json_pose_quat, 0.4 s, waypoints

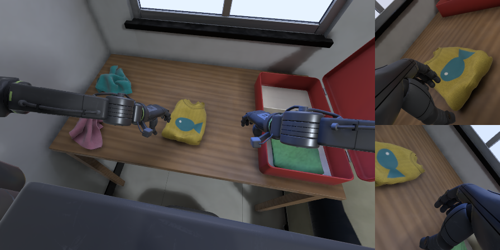R 411 -137 148, -1 0 -100, 93 36 -1, 54, tips 12 6 104, 18 73 105, 3 73 105, -11 73 103, -22 74 92. L 412 159 103, -4 -7 -100, -90 43 0, 54, tips 12 -6 105, 18 -73 105, 3 -73 105, -11 -73 102, -23 -74 92. Base. Head 10 58. Camera 121 12 611, 52 9 -85, 17 -98 0
{"right": {"position": [0.411, -0.137, 0.148], "rotation": [0.001, -0.565, -0.825, 0.003], "gripper": 0.054, "thumb": [0.012, 0.006, 0.104], "index": [0.018, 0.073, 0.105], "middle": [0.003, 0.073, 0.105], "ring": [-0.011, 0.073, 0.103], "little": [-0.022, 0.074, 0.092]}, "left": {"position": [0.412, 0.159, 0.103], "rotation": [0.035, 0.533, -0.845, 0.022], "gripper": 0.054, "thumb": [0.012, -0.006, 0.105], "index": [0.018, -0.073, 0.105], "middle": [0.003, -0.073, 0.105], "ring": [-0.011, -0.073, 0.102], "little": [-0.023, -0.074, 0.092]}, "base": [0.000, 0.000, 0.000], "head": [0.174, 1.013]}

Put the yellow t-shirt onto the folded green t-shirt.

{"right": {"position": [0.418, 0.023, 0.075], "rotation": [0.010, -0.694, -0.719, -0.011], "gripper": 0.055, "ring": [-0.011, 0.074, 0.103], "little": [-0.023, 0.075, 0.092]}, "left": {"position": [0.428, 0.153, 0.074], "rotation": [0.067, 0.531, -0.844, 0.046], "index": [0.018, -0.072, 0.105], "middle": [0.003, -0.072, 0.105]}, "head": [0.172, 1.012]}
